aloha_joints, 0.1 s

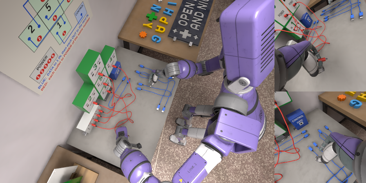R joints 37 14 -36 124 4 -102 108, 434 -28 100, 17 60 -78, 55 -72 -43, 13, tips 15 27 125, 15 66 126, 7 44 74, -10 40 66. L joints 107 75 -114 97 105 -35 -44, 442 343 64, -6 13 -99, -60 79 14, 2, tips 18 -34 106, 19 -57 108, 7 -45 63, -10 -42 56. Torso joints 442. Base. Camera 326 401 1094, 15 -32 -93, -91 -41 -1
[1.873, 1.303, -1.986, 1.696, 1.833, -0.610, -0.762, 0.02, 0.018, -0.034, 0.106, 0.019, -0.057, 0.108, 0.007, -0.045, 0.063, -0.010, -0.042, 0.056, 0.644, 0.240, -0.621, 2.168, 0.061, -1.778, 1.880, 0.13, 0.015, 0.027, 0.125, 0.015, 0.066, 0.126, 0.007, 0.044, 0.074, -0.010, 0.040, 0.066, 0.442, 0.000, 0.000, 0.000]

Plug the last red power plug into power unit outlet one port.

[1.911, 1.300, -2.014, 1.723, 1.642, -0.618, -0.347, 0.00, 0.018, -0.037, 0.105, 0.019, -0.053, 0.106, 0.007, -0.045, 0.063, -0.010, -0.042, 0.056, 0.644, 0.240, -0.621, 2.167, 0.061, -1.779, 1.880, 0.14, 0.015, 0.027, 0.125, 0.015, 0.067, 0.125, 0.007, 0.044, 0.074, -0.010, 0.040, 0.067, 0.442, 0.000, 0.000, 0.000]
